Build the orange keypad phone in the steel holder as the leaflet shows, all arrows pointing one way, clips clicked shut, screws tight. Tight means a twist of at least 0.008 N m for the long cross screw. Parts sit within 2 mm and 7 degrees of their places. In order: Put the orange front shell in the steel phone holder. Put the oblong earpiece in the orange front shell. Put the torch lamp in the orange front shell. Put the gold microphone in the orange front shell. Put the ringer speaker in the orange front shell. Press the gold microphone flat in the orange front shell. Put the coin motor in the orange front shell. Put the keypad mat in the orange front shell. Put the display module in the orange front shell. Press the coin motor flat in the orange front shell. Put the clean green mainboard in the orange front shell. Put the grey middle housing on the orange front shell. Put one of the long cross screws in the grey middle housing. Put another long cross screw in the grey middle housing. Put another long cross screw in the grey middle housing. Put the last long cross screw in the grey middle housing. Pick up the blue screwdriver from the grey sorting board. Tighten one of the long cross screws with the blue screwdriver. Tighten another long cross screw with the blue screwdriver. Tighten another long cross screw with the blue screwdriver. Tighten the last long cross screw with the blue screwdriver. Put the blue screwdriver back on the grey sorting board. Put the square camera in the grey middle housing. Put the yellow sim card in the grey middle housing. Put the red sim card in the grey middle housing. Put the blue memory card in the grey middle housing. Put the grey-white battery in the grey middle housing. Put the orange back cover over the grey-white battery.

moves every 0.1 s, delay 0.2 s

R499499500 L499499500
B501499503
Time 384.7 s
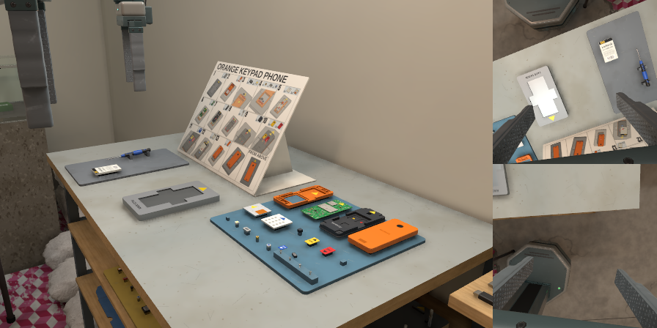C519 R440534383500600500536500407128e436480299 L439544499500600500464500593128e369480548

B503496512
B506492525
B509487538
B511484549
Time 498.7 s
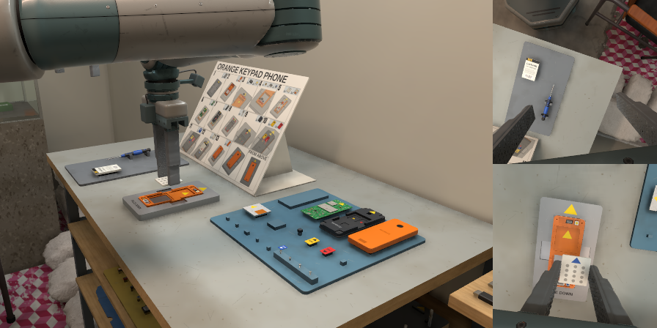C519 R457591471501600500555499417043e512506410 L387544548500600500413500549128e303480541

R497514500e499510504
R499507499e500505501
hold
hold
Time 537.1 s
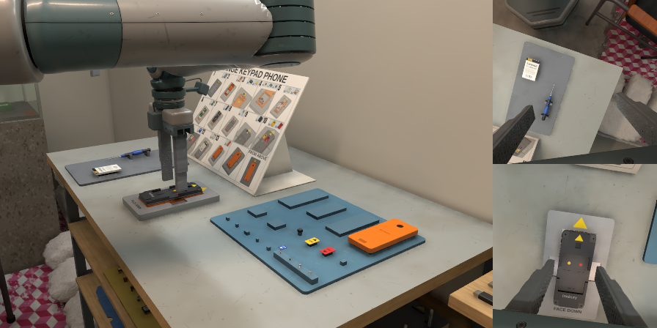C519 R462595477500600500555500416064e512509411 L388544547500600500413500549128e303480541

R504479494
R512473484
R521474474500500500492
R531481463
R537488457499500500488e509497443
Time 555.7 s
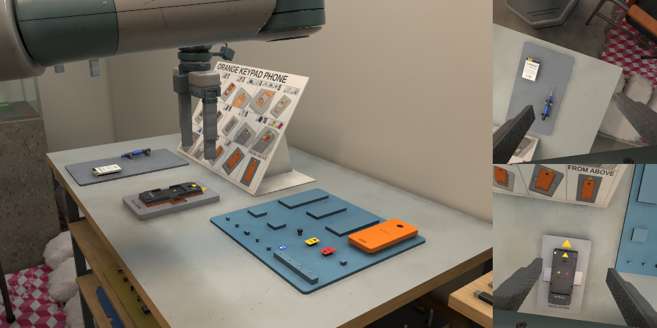C519 R475576480500600500554500416100e513499404 L388543547500600500413500549128e303479541

R494507496500500500481
R489516493500500500460
R488529493500500500460
R490536495500500500460
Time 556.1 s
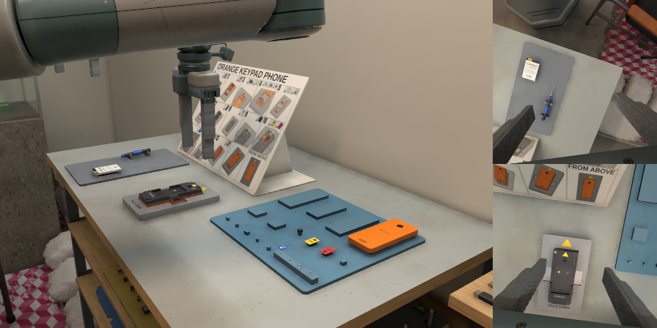C519 R474578479500600500554500416060e513500404 L388544547500600500413500549128e303479541

R494536497500500500465
R497530498
R498518498e499507504
R499508499
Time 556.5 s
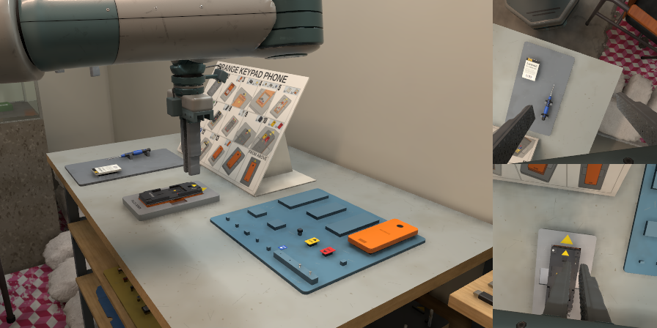C519 R471591478500600500554500416013e513507406 L388544547500600500413500549128e303479541

R499501499
hold
hold
R499506500
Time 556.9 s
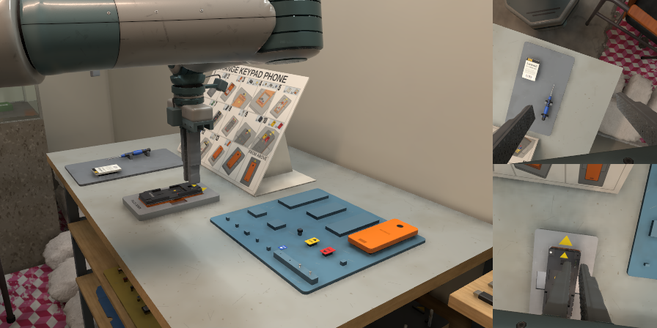C519 R471593478500600500554500416013e513507406 L387543547500600500413500549128e303480541

R500513500
R500517500
R500515500
R499509499
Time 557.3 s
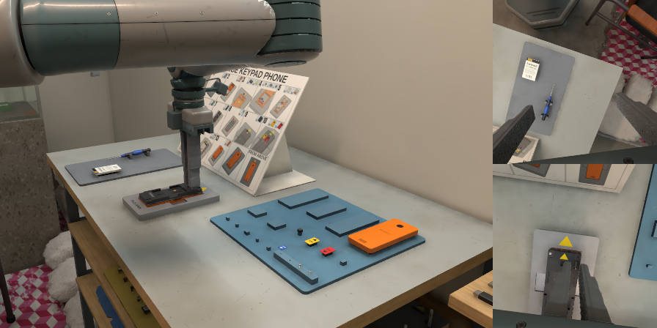C519 R471596478500600500554500416013e513508406 L387544547500600500413500549128e303480541

R499504499
hold
hold
hold
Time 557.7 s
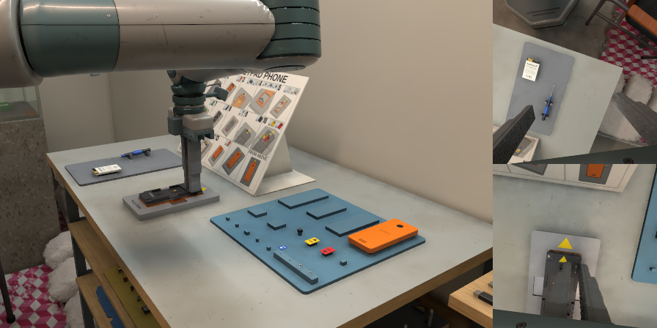C519 R472598478500600500554500416013e513510406 L387543547500600500413500549128e303480541

R499497499
R499491499
R499485499
R499482499
R498487498
hold
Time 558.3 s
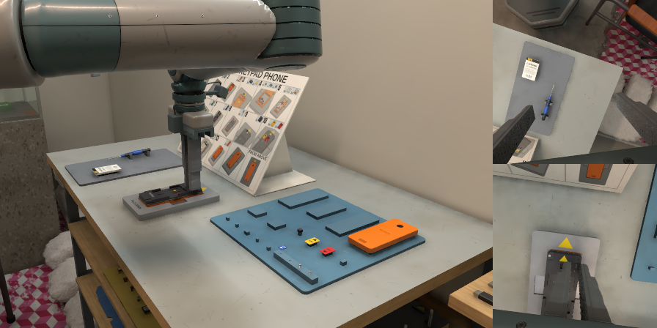C519 R472595478500600500554500416013e513508406 L388544548500600500413500549128e303480541

hold
R500499500
hold
hold
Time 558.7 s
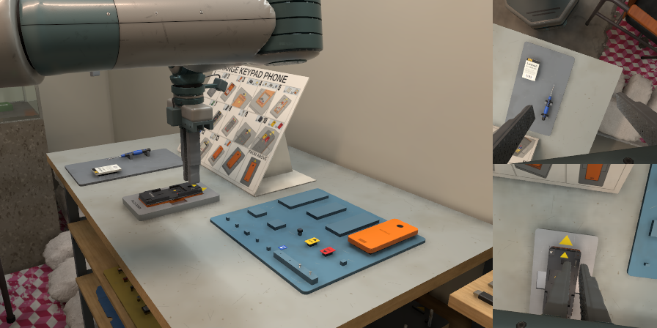C519 R471593478500600500554500416013e513508406 L387543547500600500413500549128e303480541

hold
R499506499
R499513500
R499517499
R499515499
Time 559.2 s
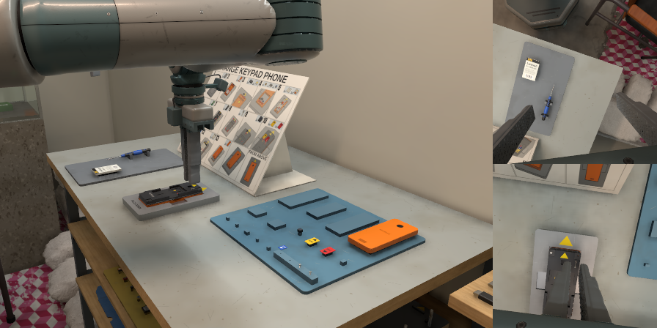C519 R471594478500600500554500416013e513509406 L387543547500600500413500549128e303480541

R499509499
hold
hold
hold
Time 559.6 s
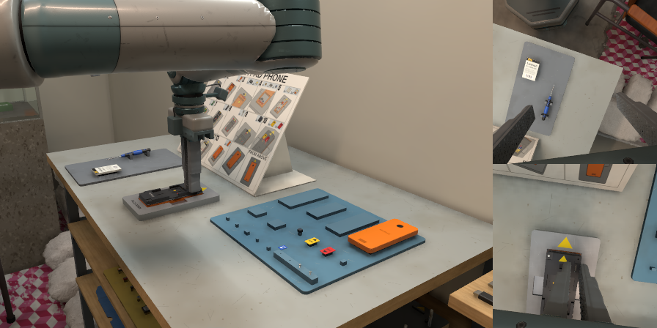C519 R471598478500600500554500416013e513510406 L387543547500600500413500549128e303480541

R500497499
R500491499
R500485499e499490502
R499482499
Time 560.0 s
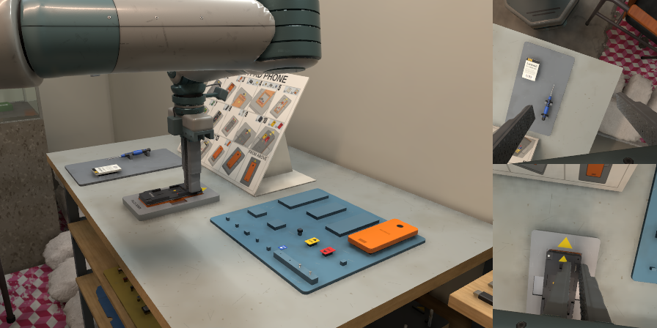C519 R472597478500600500554500416013e513510406 L388544548500600500413500549128e303480541

R498487499
R498494499
hold
hold
